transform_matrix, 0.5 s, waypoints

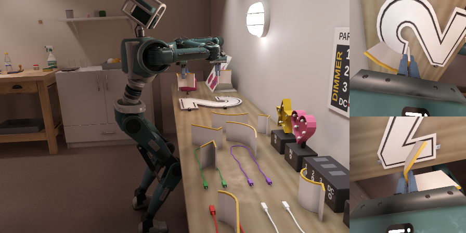R 290 43 191, 0 1 -100, -26 -97 -1, 5. L 523 22 191, -1 0 -100, -97 26 1, 5. Base. Camera -319 -1769 494, 27 92 -28, 95 -30 -5
right matrix: 0.967 -0.256 -0.003 0.290 -0.256 -0.967 0.011 0.043 -0.006 -0.010 -1.000 0.191; gripper: 0.005
left matrix: -0.261 -0.965 -0.007 0.523 -0.965 0.261 -0.001 0.022 0.003 0.007 -1.000 0.191; gripper: 0.005
base: 0.000 0.000 0.000

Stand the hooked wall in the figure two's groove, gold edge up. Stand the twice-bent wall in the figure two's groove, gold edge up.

right matrix: 0.967 -0.256 -0.003 0.290 -0.256 -0.967 0.011 0.042 -0.006 -0.010 -1.000 0.191; gripper: 0.006
left matrix: -0.261 -0.965 -0.007 0.523 -0.965 0.261 -0.001 0.021 0.003 0.007 -1.000 0.191; gripper: 0.007
base: 0.015 0.036 0.000
